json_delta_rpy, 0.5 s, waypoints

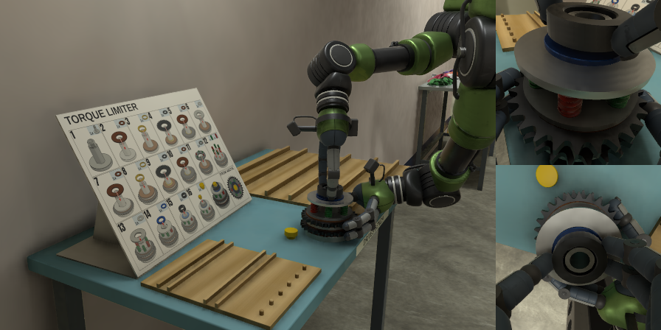R 317 237 98, 0 -2 -100, 40 -91 2, 42, tips 0 -30 145, 12 29 146, -12 29 146. L 314 232 29, 53 81 -26, 83 -55 0, 101, tips 0 59 146, 12 -60 147, -12 -58 147. Base. Camera 45 1079 392, 46 -85 -28, -88 -47 0

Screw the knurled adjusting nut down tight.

{"right": {"position": {"x": -0.1, "y": 1.3, "z": 1.2}, "rotation": {"roll": 1.1, "pitch": 0.1, "yaw": -43.4}, "grip": 0.21, "thumb": {"thumb_x": 0.0, "thumb_y": 14.7, "thumb_z": -3.4}, "index": {"index_x": 0.0, "index_y": -13.5, "index_z": -3.0}, "middle": {"middle_x": 0.0, "middle_y": -9.7, "middle_z": -2.1}}, "left": {"position": {"x": -0.2, "y": 0.2, "z": 0.0}, "rotation": {"roll": 0.1, "pitch": 0.1, "yaw": 0.0}, "grip": 0.68, "thumb": {"thumb_x": 0.0, "thumb_y": -15.4, "thumb_z": 1.3}, "index": {"index_x": 0.0, "index_y": 13.4, "index_z": 1.2}, "middle": {"middle_x": 0.0, "middle_y": 12.4, "middle_z": 1.1}}, "base": {"forward": 0.0, "left": -0.1, "turn_left": 0.0}}
